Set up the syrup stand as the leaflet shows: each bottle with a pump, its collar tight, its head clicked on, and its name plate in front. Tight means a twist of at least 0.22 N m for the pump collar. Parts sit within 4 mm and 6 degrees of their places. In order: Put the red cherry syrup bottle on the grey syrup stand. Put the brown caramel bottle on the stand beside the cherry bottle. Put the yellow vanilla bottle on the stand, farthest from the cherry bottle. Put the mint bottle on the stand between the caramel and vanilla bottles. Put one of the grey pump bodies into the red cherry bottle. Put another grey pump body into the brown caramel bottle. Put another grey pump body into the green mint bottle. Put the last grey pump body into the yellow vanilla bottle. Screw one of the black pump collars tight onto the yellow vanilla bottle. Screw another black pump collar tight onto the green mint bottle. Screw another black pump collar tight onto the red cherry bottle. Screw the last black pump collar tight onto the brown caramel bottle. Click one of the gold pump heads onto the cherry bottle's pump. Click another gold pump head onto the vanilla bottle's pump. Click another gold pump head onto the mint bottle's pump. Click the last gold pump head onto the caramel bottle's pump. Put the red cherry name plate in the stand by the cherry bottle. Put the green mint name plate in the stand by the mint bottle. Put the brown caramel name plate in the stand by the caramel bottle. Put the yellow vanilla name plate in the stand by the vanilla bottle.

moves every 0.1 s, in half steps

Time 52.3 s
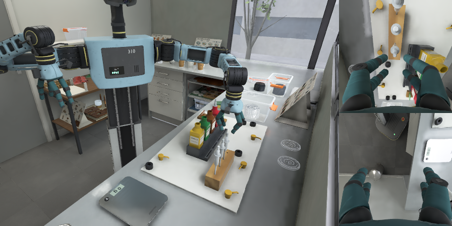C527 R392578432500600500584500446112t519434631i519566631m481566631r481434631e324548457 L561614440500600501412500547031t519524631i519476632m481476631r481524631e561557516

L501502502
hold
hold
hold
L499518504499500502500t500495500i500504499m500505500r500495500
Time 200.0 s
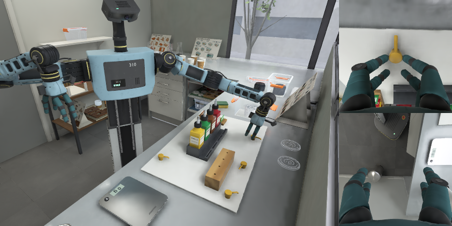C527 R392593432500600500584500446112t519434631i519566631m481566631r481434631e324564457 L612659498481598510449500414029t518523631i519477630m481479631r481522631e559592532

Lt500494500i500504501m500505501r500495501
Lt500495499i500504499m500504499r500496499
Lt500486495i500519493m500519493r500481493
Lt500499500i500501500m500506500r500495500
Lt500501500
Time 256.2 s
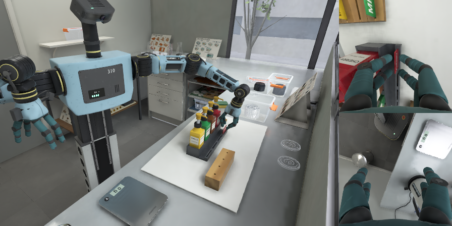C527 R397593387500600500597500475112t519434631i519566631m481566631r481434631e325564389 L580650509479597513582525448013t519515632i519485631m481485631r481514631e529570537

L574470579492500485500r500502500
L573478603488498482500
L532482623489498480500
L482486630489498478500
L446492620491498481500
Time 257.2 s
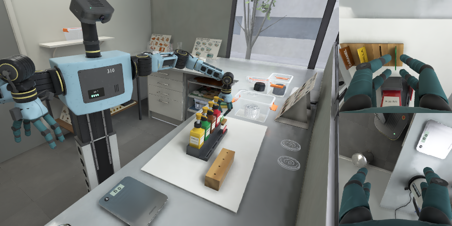C527 R397593387500600500597500475112t519434631i519566631m481566631r481434631e325564389 L583649544499600500585501448017t519517632i519484631m481483631r481517631e514569562

L498504499
hold
hold
hold
hold
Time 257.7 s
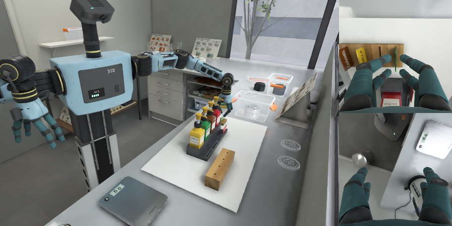C527 R397593387500600500597500475112t519434631i519566631m481566631r481434631e325564389 L583650545499600500586501448017t519517632i519484631m481483631r481517631e514569562

hold
L498498499
hold
hold
L496508499499500498500t500499500i500501500m500502500r500498500
L496520499
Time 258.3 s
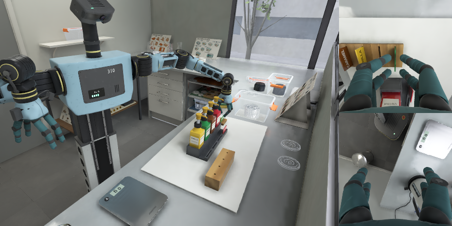C527 R397593387500600500597500475112t519434631i519566631m481566631r481434631e325564389 L583650544500600500586500448016t519516632i519484631m481483631r481517631e514569562

L496528499
L498526501
L498516501
L498506501
hold
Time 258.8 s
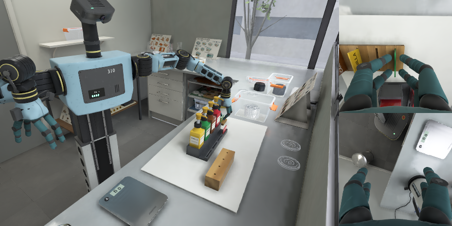C527 R397593387500600500597500475112t519434631i519566631m481566631r481434631e325564389 L583655544500600500586500448015t519516631i519485631m481485631r481515631e515569560

Lt500494500i500506500m500505500r500495500
hold
Lt500494500i500506500m500505500r500495500
Lt500494500i500506500m500506500r500495500
Lt500494500i500506500m500505500r500495500
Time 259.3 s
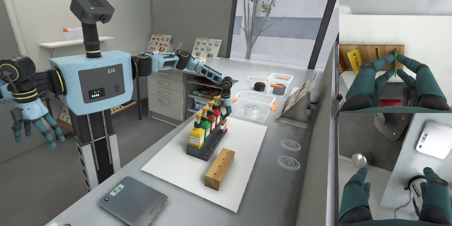C527 R397593387500600500597500475112t519434631i519566631m481566631r481434631e325564389 L583655544500600500586500448003t519509632i519490631m481490631r481510631e515569560

L498490499m500505500r500495500
L498480499t500497498i500505497m500504498r500496498
L498472501t500494496i500511494m500509495r500491495
L498468501t500491495i500515492m500514493r500487493e489502509
L498476501e490506507
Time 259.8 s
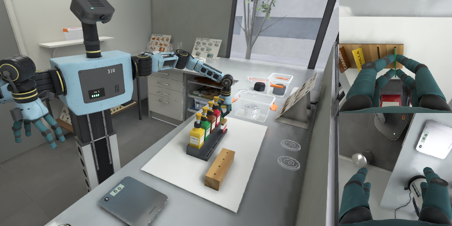C527 R397593387500600500597500475112t519434631i519566631m481566631r481434631e325564389 L583652544500600500586500448000t519507631i519492631m481493631r481507631e513569562

Lm500512494r500488494
hold
hold
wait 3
L496498501
hold
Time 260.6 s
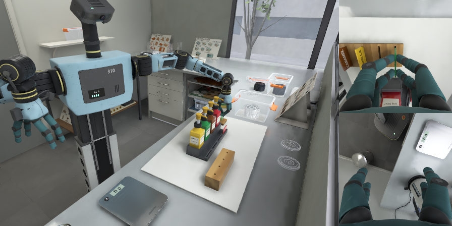C527 R397593387500600500597500475112t519434631i519566631m481566631r481434631e325564389 L583650544500600500586500448000t519507631i519493631m481493631r481507631e513570562

hold
hold
L498478499499500502500
L497456497
L500432484500500506500
L504422462502498509500
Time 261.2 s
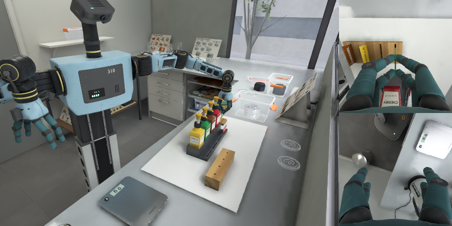C527 R397593387500600500597500475112t519434631i519566631m481566631r481434631e325564389 L583643543499600500586501448000t519507631i519493631m481493631r481507631e512569563

L511432424503500511500
L515454388503500513500
L515480363503500513500
L512498352503500513500
L498510352501500511500
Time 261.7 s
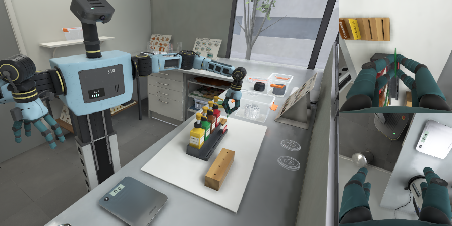C527 R397593387500600500597500475112t519434631i519566631m481566631r481434631e325564389 L586634523490600501585509449000t519507631i519493631m481493631r481507631e523568549

L478512355501500511500
L454512360501500511500
L433510367501500511500e521498448
L416512377501498511500e513498460
L407514387501498511500e512498464
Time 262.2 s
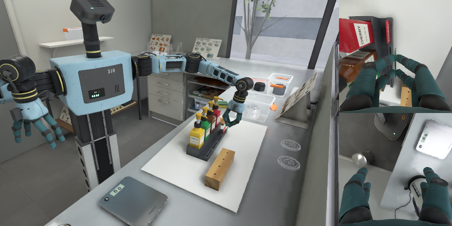C527 R397593387500600500597500475112t519434631i519566631m481566631r481434631e325564389 L577638488481598504584518449000t519507631i519493631m481493631r481507631e530568535

L410528406501500513500
L422542428499500512500
L442552455499500510500
L462552479
L480536497499500504500
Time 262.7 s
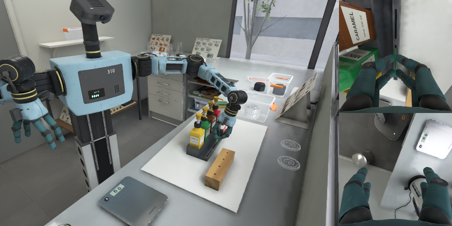C527 R397593387500600500597500475112t519434631i519566631m481566631r481434631e325564389 L561647473473596505583525450000t519507631i519493631m481493631r481507631e531570528

L491518502
hold
hold
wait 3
L499498502
hold
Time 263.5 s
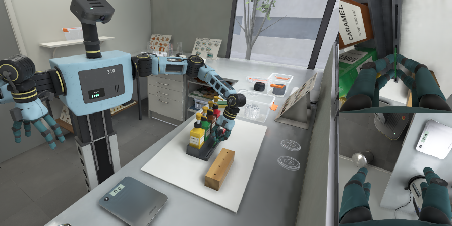C527 R397593387500600500597500475112t519434631i519566631m481566631r481434631e325564389 L560649473473596504582526449000t519507631i519493631m481493631r481507631e531571528

L499498502
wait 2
L498502501
L497506503
L497510503
L497510503
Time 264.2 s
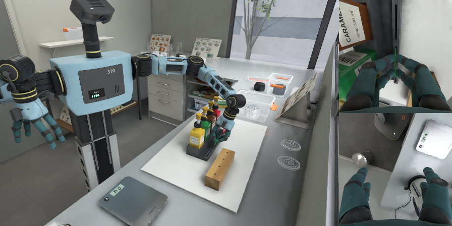C527 R397593387500600500597500475112t519434631i519566631m481566631r481434631e325564389 L560651473473596504582526449000t519507631i519493631m481493631r481507631e531571528

L497508503
L497506503
L497504503
L499502504502502499500
L498502501507502496500
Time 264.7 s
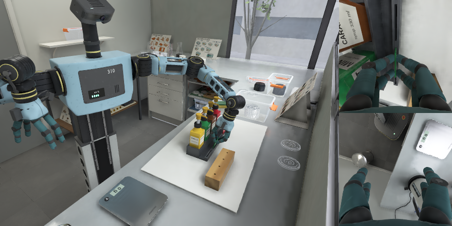C527 R397593387500600500597500475112t519434631i519566631m481566631r481434631e325564389 L560652474473596505582526449000t519507631i519493631m481493631r481507631e531572528

L496504499510504493500
L492506498513504491500
L490506499510504493500
L487508501
L488508505
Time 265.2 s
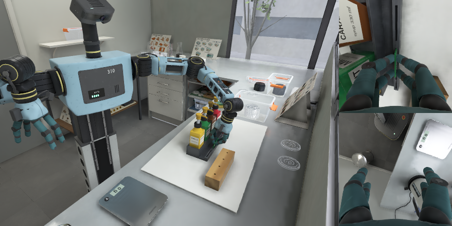C527 R397593387500600500597500475112t519434631i519566631m481566631r481434631e325564389 L559653473478597513582525449000t519507631i519493631m481493631r481507631e532572526

L490506506
L493502504
Lr500490495
hold
hold
Lt500496498i500507497m500507497r500495498
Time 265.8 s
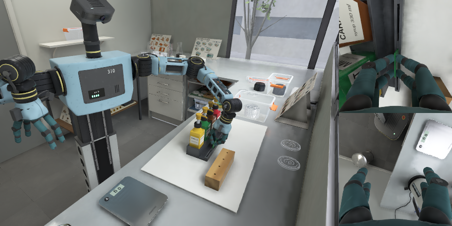C527 R397593387500600500597500475112t519434631i519566631m481566631r481434631e325564389 L558654474478597513582525449000t519507631i519492631m481493631r481507630e531572526

Lt500499500i500499500m500499500r500499500
Lt500502500i500498500m500498500r500502500
Lt500504500i500496500m500496500r500504500
Lt500507500i500495499m500495499r500507500
Lt500507500r500507500
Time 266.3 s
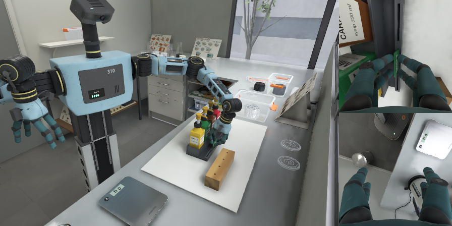C527 R397593387500600500597500475112t519434631i519566631m481566631r481434631e325564389 L558654474478597513582525449006t519511631i519488632m481489631r481511631e531572526

Lt500504500m500497500r500503501
Lt500501500i500499500
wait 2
L502476501
L506454502t500502500i500498500m500498500r500503500
L524432511499500498500
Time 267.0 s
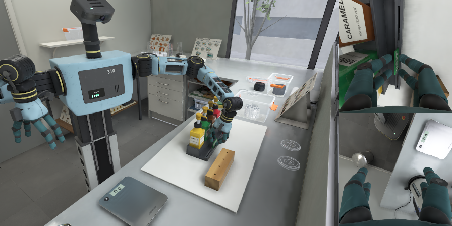C527 R397593387500600500597500475112t519434631i519566631m481566631r481434631e325564389 L558651474478597513582525449013t519514631i519485631m481485631r481514632e531571527

L544426527497500495500t500502500
L571444557498500493500
L590470585498500493500
L602488603498500493500
L606498611496500493500e501500504
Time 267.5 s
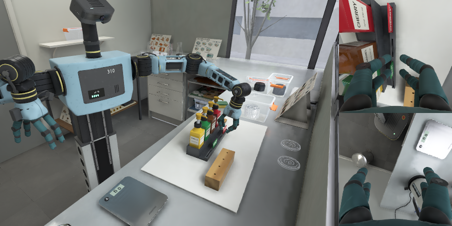C527 R397593387500600500597500475112t519434631i519566631m481566631r481434631e325564389 L575640487482598510583521449016t519516631i519484631m481484631r481517632e530569532

L606500613496500493500e503500490
L603498614496500491500
L588498622496500491500
L565498632497500489500
L520500638497500489500
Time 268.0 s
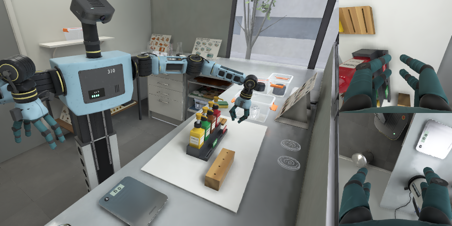C527 R397593387500600500597500475112t519434631i519566631m481566631r481434631e325564389 L595640510486599506584516448016t519516631i519484631m481484631r481517632e531570530

L471500639497498489500
L425498628497498489500
L394496612496500491500
L381496600496500493500
L376498594495500495500e375504619
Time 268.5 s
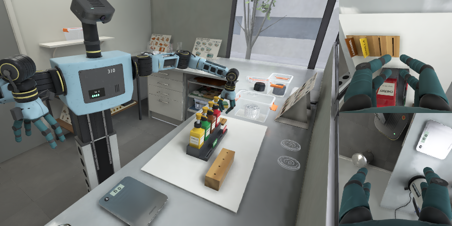C527 R397593387500600500597500475112t519434631i519566631m481566631r481434631e325564389 L581641541495600504585506448016t519516631i519484631m481484631r481517632e513568562

L376498594495500495500e366504602
L379502591495500496500e370504580
L392514582497500497500e382498558
L412530569497498497500e404500538
L444544543e443506519
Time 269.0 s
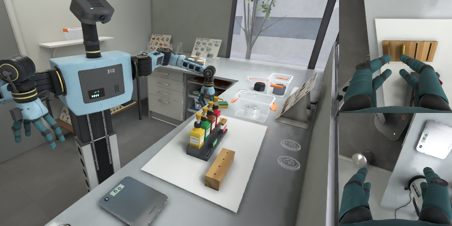C527 R397593387500600500597500475112t519434631i519566631m481566631r481434631e325564389 L558642558500600501586501448016t519516631i519484631m481484631r481517632e486569579

L474550520
L493536504
L500518500
hold
hold
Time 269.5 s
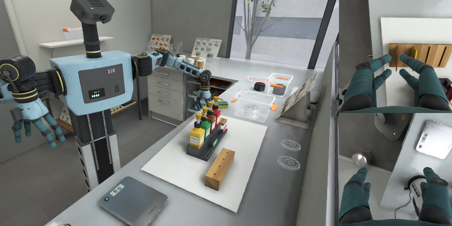C527 R397593387500600500597500475112t519434631i519566631m481566631r481434631e325564389 L554650562500600500586500449016t519516631i519484631m481484631r481517632e483570580

hold
hold
hold
L499500498
hold
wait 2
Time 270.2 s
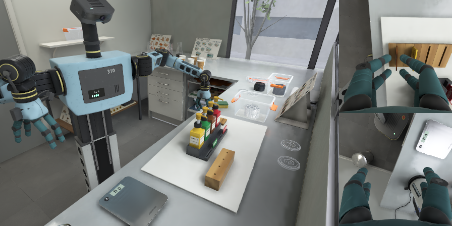C527 R397593387500600500597500475112t519434631i519566631m481566631r481434631e325564389 L553650562500600500586500449016t519516631i519484631m481484631r481517632e484570580

L498510501t500499499i500502499m500502499r500497499
L499520502498500499500t500496499i500507498m500507498r500492498
L499528502t500499500i500501500m500501500r500498499
L500526500t500497499i500504498m500505498r500495498
L498518499501498498500t500501501i500498501m500498501r500503501
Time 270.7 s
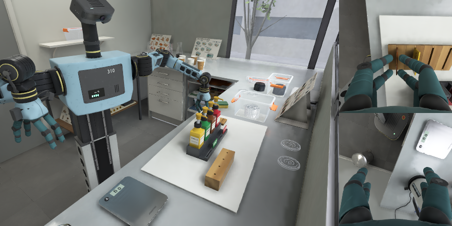C527 R397593387500600500597500475112t519434631i519566631m481566631r481434631e325564389 L554654562500600499586500449011t519514630i519487630m481487630r481512630e485571579

Li500498501m500498501
hold
L498498499500500500500t500495501i500503501m500503501r500496501
Lt500495500i500504500m500504500r500495500
Lt500494500i500505500m500505500r500495500
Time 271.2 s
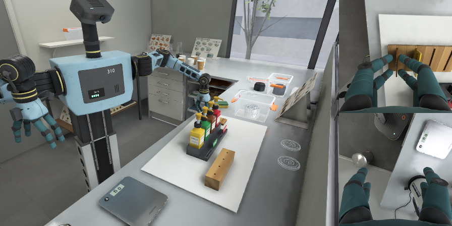C527 R397593387500600500597500475112t519434631i519566631m481566631r481434631e325564389 L553655562500600500586500450007t519511632i519488631m481488631r481512631e485571579

Lt500493500i500505500m500505500r500494500
Lt500494500i500505500m500505500r500495500
Lt500499500i500505500m500505500r500495500
L498500501t500496498i500504498m500504498r500497498
Lt500493496i500509495m500509495r500492495
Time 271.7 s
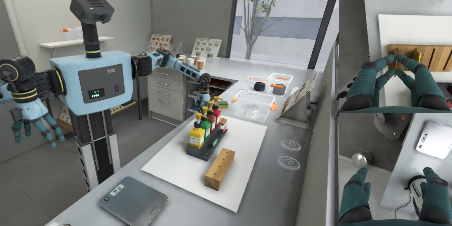C527 R397593387500600500597500475112t519434631i519566631m481566631r481434631e325564389 L553655562500600500586500449000t519508632i519492632m481491632r481508632e485571579

Lt500489495i500512493m500513493r500487493
Li500513494
L498498499
L498490499
L498480499t500491496
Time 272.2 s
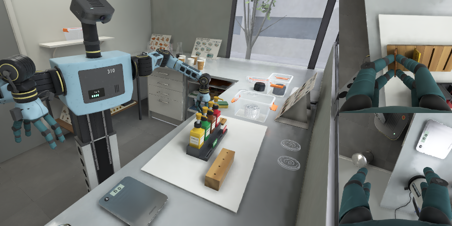C527 R397593387500600500597500475112t519434631i519566631m481566631r481434631e325564389 L553655562500600500586500449000t519506631i519492631m481492631r481507631e485571579

L498472499
L498468499
L498478499
L500488500
hold
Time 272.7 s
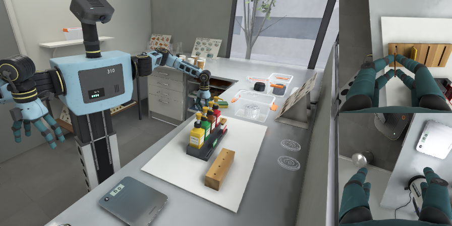C527 R397593387500600500597500475112t519434631i519566631m481566631r481434631e325564389 L553650562500600500586500450000t519506631i519492631m481492631r481507631e483569580

hold
hold
L498480499e493502502
L498458499e489502503
L501432498499500502500
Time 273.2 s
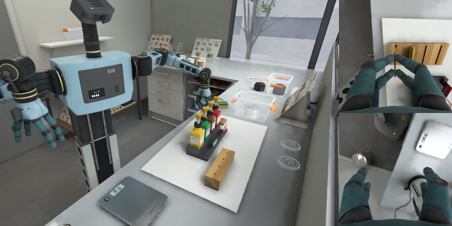C527 R397593387500600500597500475112t519434631i519566631m481566631r481434631e325564389 L554645562500600500586500450000t519506631i519492631m481492631r481507631e482569580

L506412493501500504500
L521398477502500509500
L541392457501500511500e554490484
L564406433501500511500
L582426415501500511500
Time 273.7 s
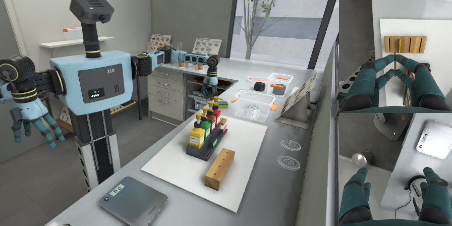C527 R397593387500600500597500475112t519434631i519566631m481566631r481434631e325564389 L562624554494600500586505450000t519506631i519492631m481492631r481507631e490566578

L592444401501500511500
L593456391501500511500
L585460382502500509500
L572462377502502509500
L555460370502500509500
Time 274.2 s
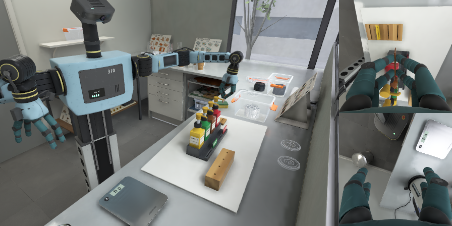C527 R397593387500600500597500475112t519434631i519566631m481566631r481434631e325564389 L581614529485599501585513449000t519506631i519492631m481492631r481507631e516566559

L538458363502500509500
L519460358502500507500
L502466357502500507500e546490396
L486492363504500509500e535490406
L476524377503500511500e524502422
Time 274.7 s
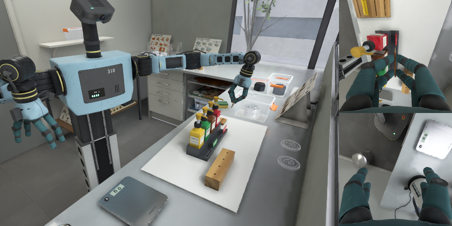C527 R397593387500600500597500475112t519434631i519566631m481566631r481434631e325564389 L584608498478597503584521450000t519506631i519492631m481492631r481507631e529565535

L468562414501500511500
L465590453499500510500
L467600485i500514493r500489495
L469596500
L469592506
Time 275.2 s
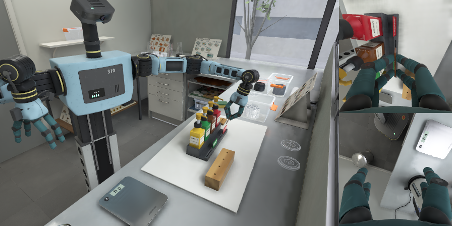C527 R397593387500600500597500475112t519434631i519566631m481566631r481434631e325564389 L577628489472596504583526450000t519506631i519492631m481492631r481507631e530570531

L471590506
L472588505
L474584505
L478570506
L482554505
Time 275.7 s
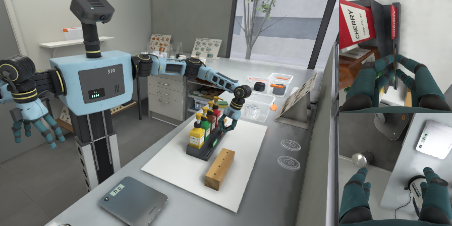C527 R397593387500600500597500475112t519434631i519566631m481566631r481434631e325564389 L572645489472596504583526450000t519506631i519492631m481492631r481507631e529575535

L486532504
L493514502
hold
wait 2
L498498499500502500500
L500498500500504500500
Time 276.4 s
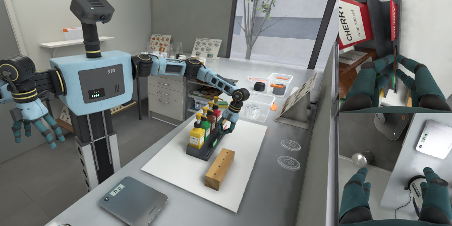C527 R397593387500600500597500475112t519434631i519566631m481566631r481434631e325564389 L571650490472596504582526450000t519506631i519492631m481492631r481507631e529576535

hold
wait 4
L498498501
L497496503
hold
L498498501
